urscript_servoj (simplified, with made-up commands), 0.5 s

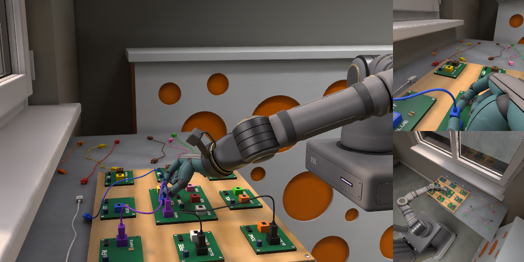R joints -84 80 -71 95 19 37 136, 558 134 846, 70 -3 -72, 1 -100 6, 3, tips 14 27 90, 16 49 92, 6 38 54. Torso joints 510. Base. Camera 632 903 1133, -17 -96 -22, -98 18 -1
servoj([-1.4578, 1.3930, -1.2333, 1.6632, 0.3341, 0.6502, 2.3684])
rq_move(244)
set_thumb([0.014, 0.027, 0.090])
set_index([0.016, 0.049, 0.092])
set_middle([0.006, 0.038, 0.054])
set_torso([0.510])
set_base([0.000, 0.000, 0.0000])

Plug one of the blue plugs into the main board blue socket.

servoj([-1.4764, 1.4339, -1.2259, 1.6848, 0.3132, 0.5921, 2.3539])
rq_move(255)
set_thumb([0.015, 0.040, 0.084])
set_index([0.017, 0.037, 0.084])
set_middle([0.006, 0.037, 0.053])
set_base([0.000, 0.000, -0.0001])
